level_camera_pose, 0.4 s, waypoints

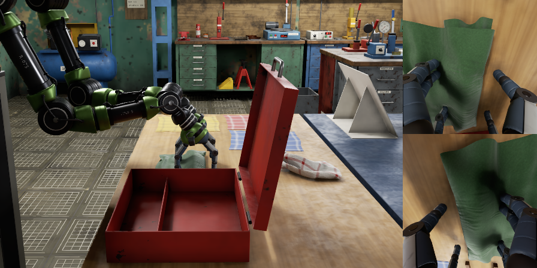R -12 524 1474, 10 100 0, -100 10 2, 97, tips 0 -52 146, 12 62 145, -12 62 145. L -17 524 1604, 10 100 0, 99 -10 -2, 98, tips 0 53 145, 12 -62 145, -12 -62 145. Base. Camera 545, 0 27 96, 100 0 0
R497631618510600500400510502097t500500500i500500500m500500500 L496631651510600500599490498098t500500500i500500500m500500500 B500500500

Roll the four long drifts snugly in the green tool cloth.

R495630619523597500403523502094i500495501m500496501 L494630651523597499597477498094i500506501m500505501
